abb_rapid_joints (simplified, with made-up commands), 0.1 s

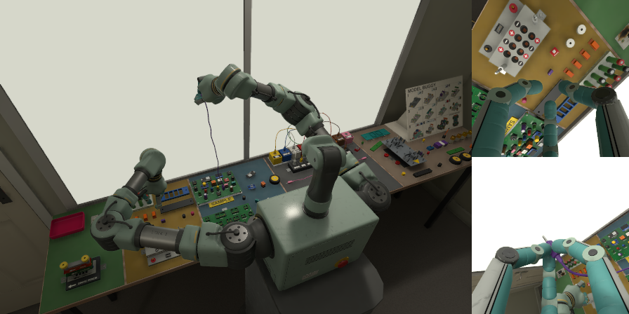R joints 115 -11 -56 77 97 -130 -72, 536 166 606, 82 21 -53, -51 -14 -85, 4, tips 0 -7 143, 12 4 145, -10 4 145. L joints 87 65 -83 106 122 -122 -29, 470 422 199, 6 16 -99, 34 93 17, 26, tips 0 21 147, 18 -10 146, -18 -10 147. Torso joints 426. Base. Camera -334 354 1099, 70 -25 -67, -35 -93 -2
T_ROB_R: MoveAbsJ [115.3,-10.8,-56.3,76.7,97.4,-129.5,-72.2], v10, fine, tool0;
T_ROB_R: g_MoveTo 4.2;
T_ROB_R: Set_thumb [0.0,-7.2,143.5];
T_ROB_R: Set_index [11.7,4.2,144.9];
T_ROB_R: Set_middle [-10.0,3.7,144.9];
T_ROB_L: MoveAbsJ [87.4,65.4,-82.6,105.7,122.4,-121.7,-29.0], v10, fine, tool0;
T_ROB_L: g_MoveTo 26.3;
T_ROB_L: Set_thumb [0.0,21.4,146.6];
T_ROB_L: Set_index [18.2,-10.3,146.5];
T_ROB_L: Set_middle [-18.3,-10.5,146.6];
Set_torso [426.3];
Set_base [0.0,0.0,0.0];

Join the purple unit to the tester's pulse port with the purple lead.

T_ROB_R: MoveAbsJ [115.2,-10.9,-56.3,76.6,97.3,-129.4,-72.3], v400, fine, tool0;
T_ROB_R: g_MoveTo 2.2;
T_ROB_R: Set_thumb [0.0,-7.6,143.8];
T_ROB_R: Set_index [-9.3,2.1,133.0];
T_ROB_R: Set_middle [10.9,0.5,132.3];
T_ROB_L: MoveAbsJ [87.4,65.3,-82.6,105.6,122.4,-121.7,-29.1], v400, fine, tool0;
T_ROB_L: Set_thumb [0.0,21.5,146.6];
T_ROB_L: Set_index [18.3,-10.3,146.4];
T_ROB_L: Set_middle [-18.5,-10.5,146.6];
Set_base [-2.2,-63.0,0.0];
